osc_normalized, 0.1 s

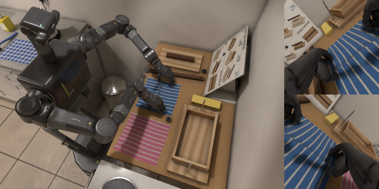R 448 160 15, 0 0 -100, 100 10 0, 52, tips 15 12 124, 21 76 126, 4 81 125, -12 71 122, -28 90 109. L 447 360 15, 0 0 -100, -100 7 0, 52, tips 15 -14 124, 21 -81 126, 4 -82 125, -12 -72 122, -28 -90 109. Base. Camera 659 -443 1045, -25 52 -81, 93 35 -6

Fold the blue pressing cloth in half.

[0.000, 0.000, 0.000, 0.000, 0.000, 0.000, 0.31, -0.001, 0.009, 0.000, 0.000, 0.000, 0.000, 0.000, -0.006, 0.000, 0.000, -0.010, 0.000, 0.000, 0.000, 0.000, -0.001, 0.000, -0.003, 0.000, 0.000, 0.000, 0.27, 0.000, -0.009, 0.000, 0.000, 0.000, 0.000, 0.000, 0.009, 0.000, 0.000, 0.010, 0.000, 0.000, 0.000, 0.000, 0.000, 0.000, 0.000]
